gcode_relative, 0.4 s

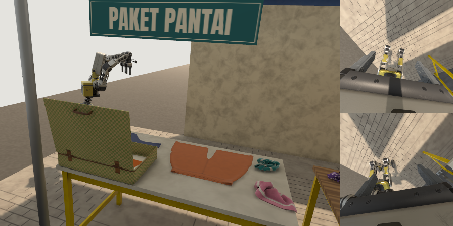R 330 -343 452, 0 0 -100, 0 -100 0, 110. L 403 31 423, 0 0 -100, 0 -100 0, 110. Base. Camera -573 -2941 808, 47 83 -28, 88 -48 6

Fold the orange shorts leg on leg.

M100 (base) 128.9 -14.4 -12.4
